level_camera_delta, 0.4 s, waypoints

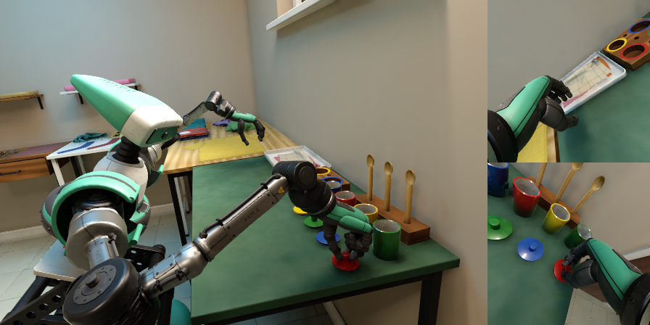R 165 381 498, -1 100 1, 99 0 17, 7, tips 15 34 124, 23 56 125, 6 57 125, -10 40 62, -21 40 56. L 8 287 1138, 18 98 2, -98 18 -11, 41, tips 14 -19 124, 21 -75 125, 4 -75 126, -13 -75 122, -28 -77 109. Base. Camera 1189, -4 31 95, 99 11 0

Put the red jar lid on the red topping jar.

R499487501500500500493t501514496i498492497m500492497r500500496l500500497 L500499500500500500501t500500500i500500500m500501500r500501500l500501500 B500500500
